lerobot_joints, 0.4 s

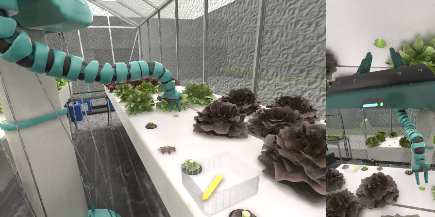R joints -84 22 17 6 20 -25 -20, 468 472 52, 11 36 -93, -96 30 0, 51. Torso joints 805. Camera 804 -487 350, -39 88 -28, 92 39 -6
{"j1.pos": -83.6, "j2.pos": 22.4, "j3.pos": 16.7, "j4.pos": 6.1, "j5.pos": 19.8, "j6.pos": -24.8, "j7.pos": -20.1, "grip.pos": 47, "t1.pos": 804.8}

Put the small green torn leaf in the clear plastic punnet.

{"j1.pos": -80.0, "j2.pos": 24.4, "j3.pos": 13.6, "j4.pos": 1.8, "j5.pos": 16.2, "j6.pos": -20.6, "j7.pos": -22.8, "grip.pos": 47, "t1.pos": 805.1}
